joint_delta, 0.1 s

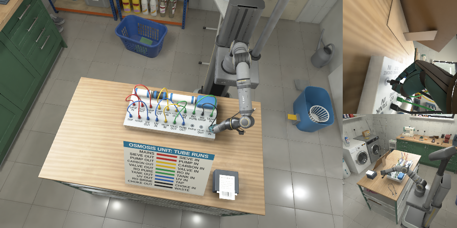R joints 11 52 23 70 -70 84 67, 550 -120 75, -49 -40 -77, 63 -77 0, 2, tips 13 29 103, 13 49 105, 6 37 53. Torso joints 564. Base. Camera 1065 -303 1191, -45 -4 -89, -14 99 2

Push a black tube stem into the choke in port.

R506495502513503487511498t502525488i506473485m500500500 B500500500
